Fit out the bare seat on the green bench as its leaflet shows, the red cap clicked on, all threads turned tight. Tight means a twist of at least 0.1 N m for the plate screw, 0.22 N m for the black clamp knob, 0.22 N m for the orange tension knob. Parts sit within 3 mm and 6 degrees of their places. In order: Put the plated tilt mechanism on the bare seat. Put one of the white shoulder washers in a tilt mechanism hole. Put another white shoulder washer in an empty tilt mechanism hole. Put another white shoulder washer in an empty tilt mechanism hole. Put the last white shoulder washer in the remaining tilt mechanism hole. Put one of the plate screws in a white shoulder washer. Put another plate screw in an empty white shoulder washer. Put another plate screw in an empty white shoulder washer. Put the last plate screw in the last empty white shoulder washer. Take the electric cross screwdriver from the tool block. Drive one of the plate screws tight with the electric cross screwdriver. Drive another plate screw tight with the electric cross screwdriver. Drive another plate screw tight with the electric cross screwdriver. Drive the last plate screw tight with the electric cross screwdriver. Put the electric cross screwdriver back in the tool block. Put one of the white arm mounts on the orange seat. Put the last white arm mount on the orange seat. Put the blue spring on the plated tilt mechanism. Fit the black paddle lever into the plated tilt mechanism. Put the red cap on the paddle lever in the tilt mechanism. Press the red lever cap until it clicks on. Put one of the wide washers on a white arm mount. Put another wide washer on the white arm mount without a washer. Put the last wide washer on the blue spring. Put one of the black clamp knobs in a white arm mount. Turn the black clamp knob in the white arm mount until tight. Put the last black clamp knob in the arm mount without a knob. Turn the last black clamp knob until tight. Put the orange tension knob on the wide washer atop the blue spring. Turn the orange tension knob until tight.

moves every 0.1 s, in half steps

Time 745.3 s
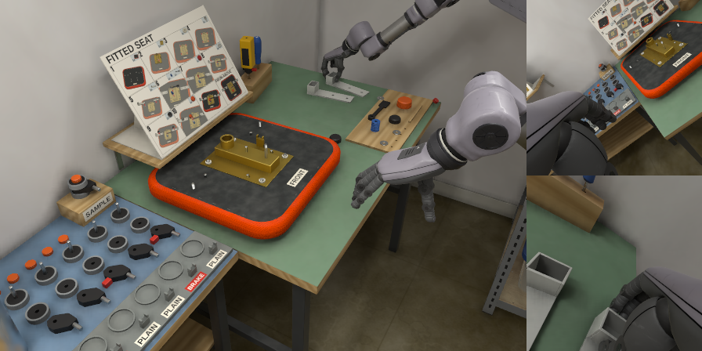C538 R560718679500600500427500568024t514528624i522566625m505566625r489540561l473538555e635622630 L552641409496600492587500451096t515512623i526395624m505394625r484394622l460398603e644632404

hold
R500496500r500501498l500501498
R500484500
R495468497500502500500
R485452482500510498500r500501498l500501498
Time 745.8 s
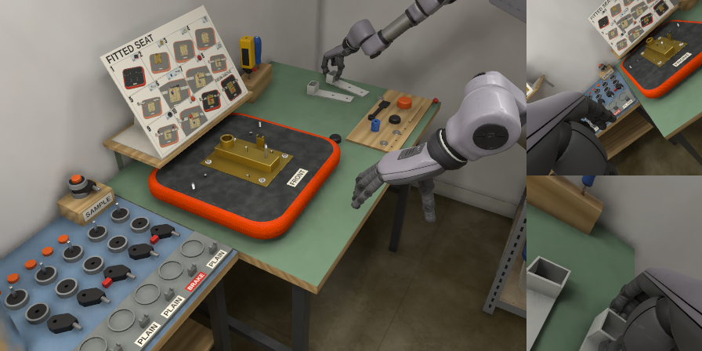C538 R560715678500600501427499568024t514527624i522566625m505566625r488541558l473539553e637619633 L552641409496600492587500451096t515512623i526395624m505394625r484394622l460398603e644632404

R473444460498520498500
R458444436498528498500
R450452421498536498500
R447462416495538497500
R446466412495538497500
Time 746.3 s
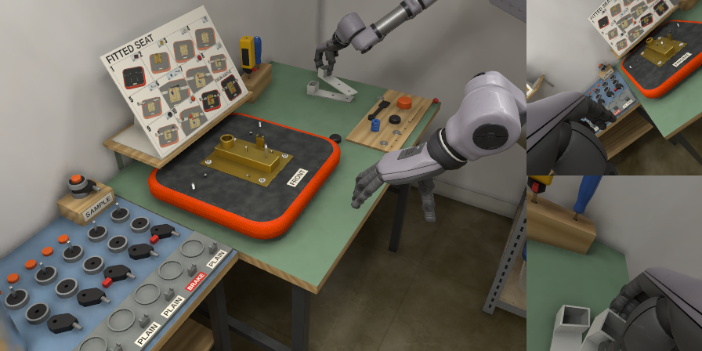C538 R549702662500600500448500585024t514527624i522566625m505566625r488542556l472539551e635616634 L552641409496600492587500451096t515512623i526395624m505394625r484394622l460398603e644632404

R445470414495538497500
R445474416496538499500
R445476414496538499500
R447478414495538497500
R444480412495538497500
